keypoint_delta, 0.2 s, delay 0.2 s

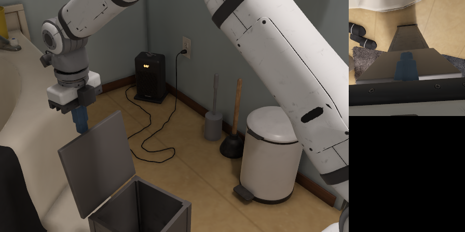R -211 495 694, 1 100 -1, 57 0 82, 0. Camera 1251, 0 56 83, 100 0 0

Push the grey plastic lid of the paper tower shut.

R547505466499500501499500501
